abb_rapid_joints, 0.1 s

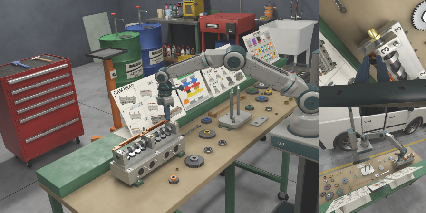R joints 56 53 -9 57 8 70 -35, 396 -576 188, 0 1 -100, 47 88 1, 12. Torso joints 571. Base. Camera 1462 514 906, -63 -67 -40, -70 71 -9
MoveAbsJ [55.8,53.4,-8.7,57.5,7.7,69.9,-35.3], vmax, fine, tool0;
g_MoveTo 12.0;
Set_torso [571.3];
Set_base [0.0,0.0,0.0];

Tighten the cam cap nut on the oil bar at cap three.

MoveAbsJ [52.1,53.8,-16.3,57.8,13.8,70.2,-8.3], vmax, fine, tool0;
g_MoveTo 0.0;
Set_torso [570.4];
